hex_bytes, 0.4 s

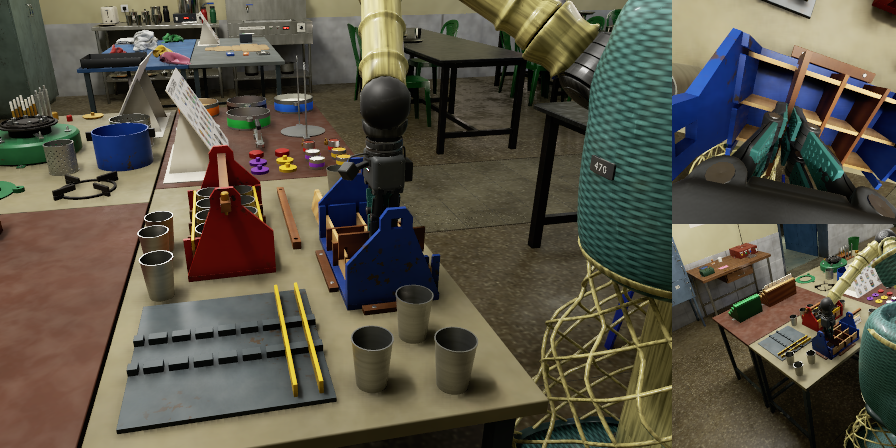R 80 423 924, 0 100 1, -20 -1 98, 5. Base. Camera 1337, -1 41 91, 100 1 0

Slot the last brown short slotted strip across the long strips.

80282C83B800800800FFF800800800
